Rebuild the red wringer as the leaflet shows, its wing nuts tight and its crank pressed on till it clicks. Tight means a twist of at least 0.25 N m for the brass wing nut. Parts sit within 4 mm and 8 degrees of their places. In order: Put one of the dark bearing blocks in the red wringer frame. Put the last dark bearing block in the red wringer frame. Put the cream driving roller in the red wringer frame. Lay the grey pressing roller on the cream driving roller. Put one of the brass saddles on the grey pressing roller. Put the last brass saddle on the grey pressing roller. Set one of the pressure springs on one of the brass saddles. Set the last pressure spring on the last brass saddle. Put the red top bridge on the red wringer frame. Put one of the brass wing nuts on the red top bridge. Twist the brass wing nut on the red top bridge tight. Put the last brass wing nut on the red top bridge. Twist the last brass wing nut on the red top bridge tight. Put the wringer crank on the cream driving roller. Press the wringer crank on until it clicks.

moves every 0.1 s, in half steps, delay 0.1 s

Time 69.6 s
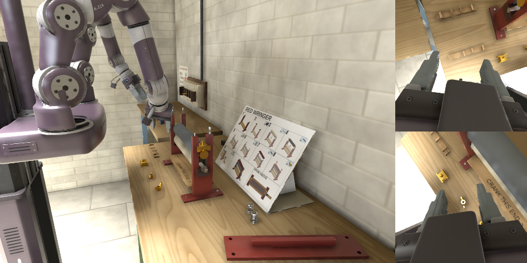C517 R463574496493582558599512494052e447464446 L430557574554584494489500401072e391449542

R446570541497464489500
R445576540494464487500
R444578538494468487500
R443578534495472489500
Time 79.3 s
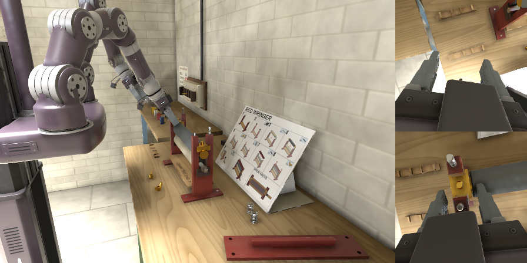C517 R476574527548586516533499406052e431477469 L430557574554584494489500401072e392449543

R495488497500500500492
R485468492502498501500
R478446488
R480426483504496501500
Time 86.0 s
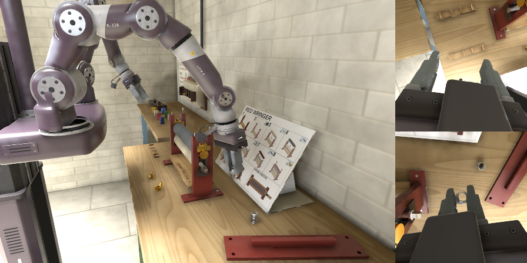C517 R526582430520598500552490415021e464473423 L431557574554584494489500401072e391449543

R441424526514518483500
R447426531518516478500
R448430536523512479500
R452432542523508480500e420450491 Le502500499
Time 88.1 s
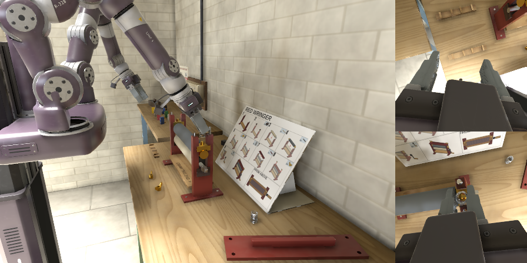C517 R506563453549586516533499406021e435462424 L430557574554584494489500401072e391449543

R499516498e507510502
R499512498e507506504
R499512498e507506502
R498512499
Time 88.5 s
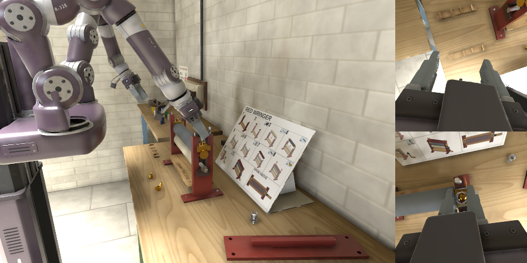C517 R507566453549586516533499406021e437464425 L430557574554584493489499401072e391449543

R498508499
hold
hold
hold
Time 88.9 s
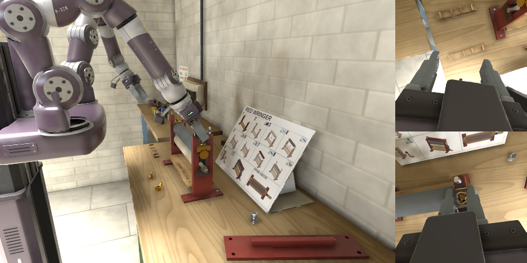C517 R506568453549586516533499406021e437465425 L430557574554584494489500401072e391449543

R499500498500500500523
hold
hold
hold
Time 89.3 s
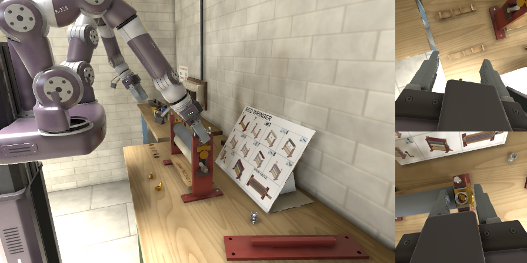C517 R506568453549586516533499406044e437466425 L430557574554584494489500401072e391449543

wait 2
R489480493
R478460488
R471444481
R474438475
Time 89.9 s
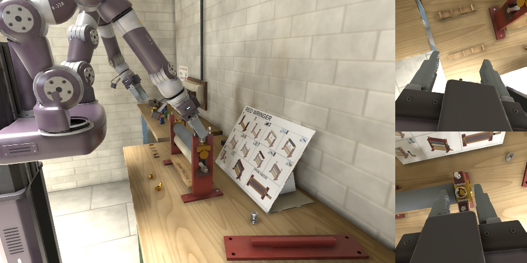C517 R503561451549586516533499406044e433459423 L430557574554584493489499401072e392449543

R500450452
R532476434
R556510429501498502500e570486489
R567536430e574518482
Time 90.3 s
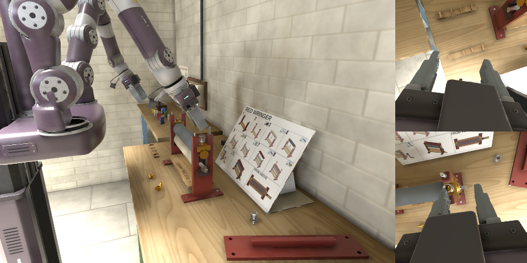C517 R507555440549586517534500406044e440449420 L430557574554584494489500401072e391449543

R568550434e577538479
R564556441499500498500
R559562447
R558570449499500498500
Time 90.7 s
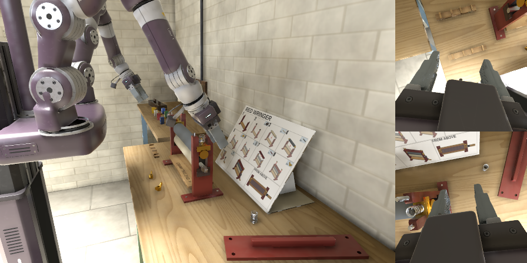C517 R521568427548586518535500406044e457459416 L430557574554584494489500401072e391449543

R555574454
R552578459499500498500
R550582464
R545584470499500498500
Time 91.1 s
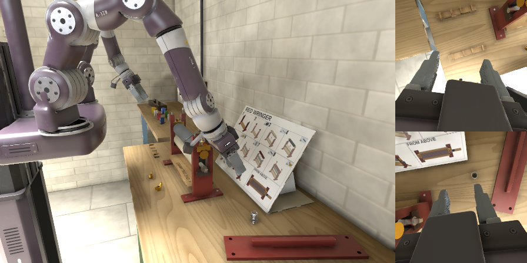C517 R532585419548586519536500407044e471474411 L431557574554584494489500401072e391449543

R539586478
R533580484
R526570490501500498500
R522560496
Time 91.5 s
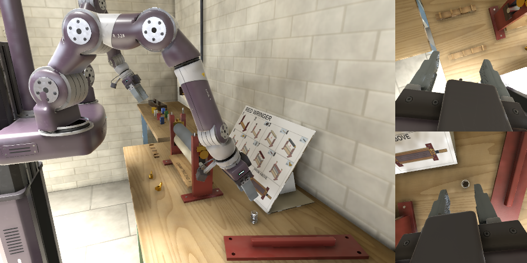C517 R539602416548586519536501407044e480491408 L431557574554584494489500401072e391449543

R516546499
R509534502
R504518501
hold
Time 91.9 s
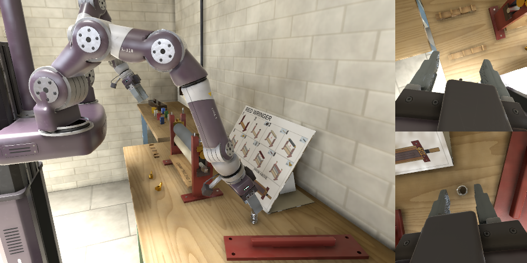C517 R542610416548586519536501407044e483498408 L431557574554584494489500401072e391449543

hold
R498498499
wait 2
R500514500498500501500
R502528501
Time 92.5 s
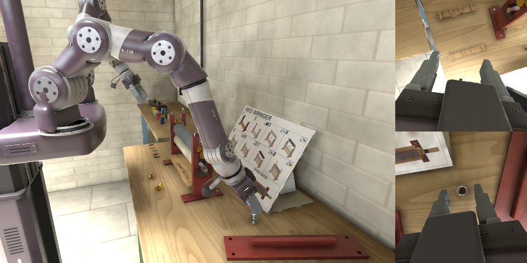C517 R542610416548585519536500407044e483499409 L431557574554584494489500401072e391449543

R504532501
R506524500
R504516501
R501510502
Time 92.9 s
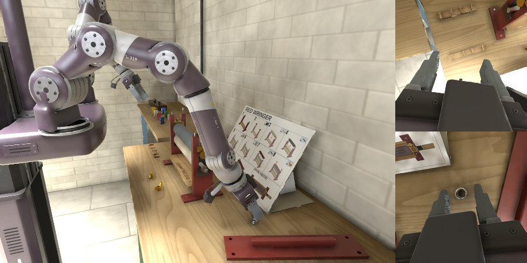C517 R543616416548586519536500407044e484505409 L431557574554584494489500401072e391449543

hold
hold
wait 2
R499498498500500500472
hold
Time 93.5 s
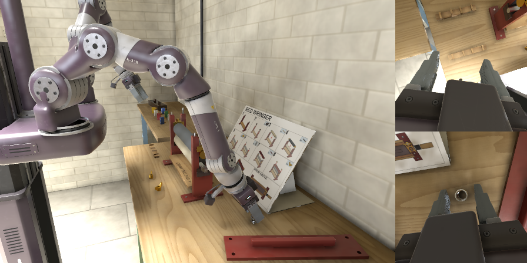C517 R544617417548586518536500407044e484506409 L431557574554584494489500401072e391449543

R498500499
hold
hold
hold
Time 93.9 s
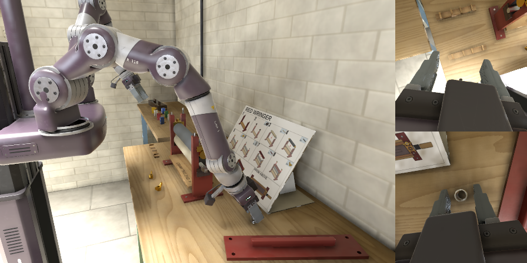C517 R544617417548586518536500407021e484506409 L431557574554584494489500401072e391449543

R498494501
R498474501
R497452503500500500495
R497430511
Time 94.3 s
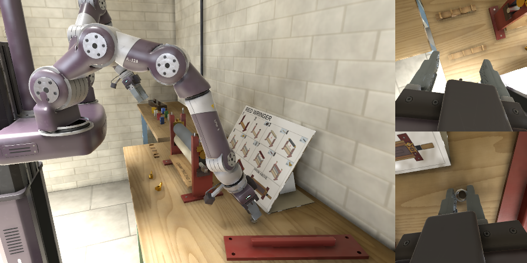C517 R544614417548586518536500407021e484501409 L431557574554584494489500401072e391449543

R496414522
R493404533
R489402545
R483406553501500502500
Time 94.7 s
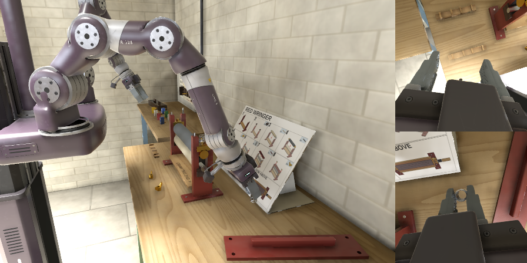C517 R543596422548586518536499407021e479484414 L431557574554584494489500401072e391449543

R481410560
R477416568
R472418573
R467426577
